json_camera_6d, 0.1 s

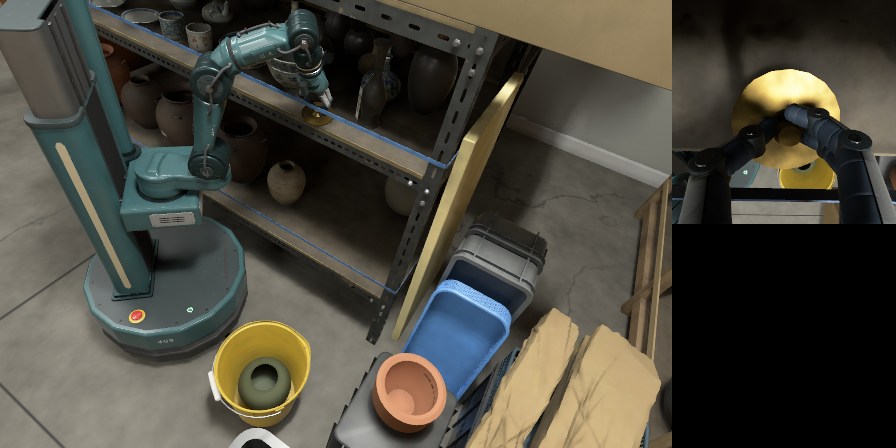R -48 -302 1037, 9 44 89, 88 38 -28, 7, tips 0 -11 121, 10 7 122, -10 15 122. Camera 1424, 11 -67 -73
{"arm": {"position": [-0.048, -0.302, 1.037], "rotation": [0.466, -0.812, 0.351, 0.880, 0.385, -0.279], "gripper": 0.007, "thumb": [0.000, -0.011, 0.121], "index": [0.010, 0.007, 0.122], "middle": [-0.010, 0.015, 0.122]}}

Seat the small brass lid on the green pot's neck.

{"arm": {"position": [-0.042, -0.313, 1.037], "rotation": [0.461, -0.835, 0.301, 0.880, 0.385, -0.278], "gripper": 0.000, "thumb": [0.000, -0.002, 0.118], "index": [0.010, 0.002, 0.120], "middle": [-0.010, 0.007, 0.120]}}
